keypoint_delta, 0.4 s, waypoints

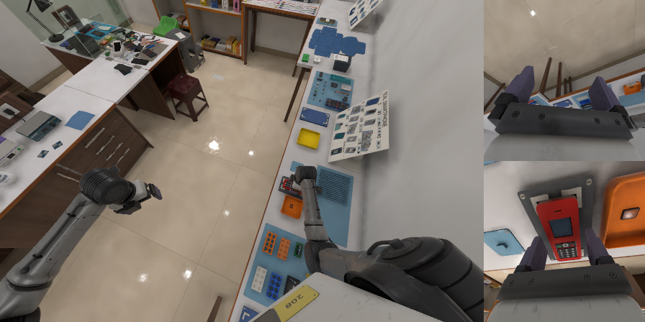R 290 851 276, 0 100 0, -37 0 -93, 66. L -341 561 125, 0 100 0, 88 0 48, 94. Base. Camera 889, 0 89 45, 100 0 0

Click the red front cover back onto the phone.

R500434500510500525489500473 L500500500
